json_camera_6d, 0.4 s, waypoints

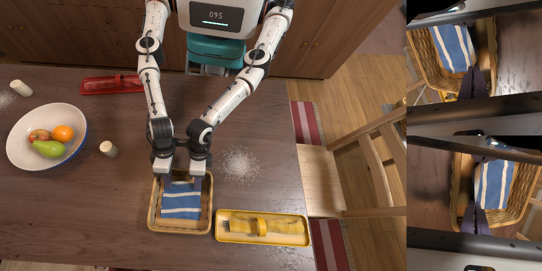R -130 180 706, -4 77 64, -5 63 -77, 3. L -21 186 705, -4 77 64, 5 -64 77, 3. Base. Camera 754, 2 -43 -90
{"right": {"position": [-0.130, 0.180, 0.706], "rotation": [0.998, 0.061, -0.012, -0.048, 0.635, -0.771], "gripper": 0.003}, "left": {"position": [-0.021, 0.186, 0.705], "rotation": [-0.998, -0.060, 0.009, 0.045, -0.641, 0.766], "gripper": 0.003}, "base": [0.000, 0.000, 0.000]}

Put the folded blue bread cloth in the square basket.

{"right": {"position": [-0.130, 0.181, 0.704], "rotation": [0.998, 0.061, -0.011, -0.047, 0.634, -0.772], "gripper": 0.012}, "left": {"position": [-0.021, 0.187, 0.704], "rotation": [-0.998, -0.059, 0.009, 0.044, -0.640, 0.767], "gripper": 0.012}, "base": [0.000, 0.000, 0.000]}
